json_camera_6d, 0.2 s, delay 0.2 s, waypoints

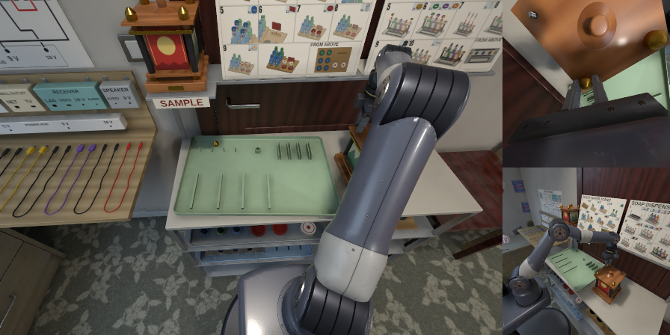R 372 -143 746, 0 62 78, -23 76 -60, 24. Base. Camera 691, 0 -62 -78
{"arm": {"position": [0.372, -0.143, 0.746], "rotation": [0.973, 0.181, -0.144, -0.231, 0.762, -0.604], "gripper": 0.024}, "base": [0.000, 0.000, 0.000]}

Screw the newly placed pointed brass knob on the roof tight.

{"arm": {"position": [0.372, -0.143, 0.746], "rotation": [0.984, 0.141, -0.112, -0.181, 0.773, -0.609], "gripper": 0.031}, "base": [0.000, -0.001, 0.000]}
